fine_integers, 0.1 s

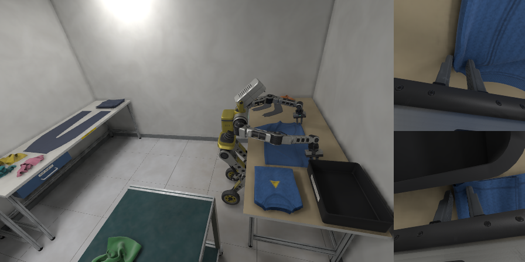R 616 -320 822, 14 -31 -94, -99 -3 -14, 26. L 621 303 822, 14 0 -99, -99 1 -14, 26. Base. Camera 139 -1528 1913, -28 80 -54, 96 25 -13
61582,-32020,82187,21206,-20959,4819,2591,62124,30347,82168,-21394,21536,-1561,2600,0,0,0

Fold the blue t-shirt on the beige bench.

61581,-31916,82478,21202,-20944,4806,2596,62124,30336,82467,-21387,21539,-1554,2602,9,-1,0
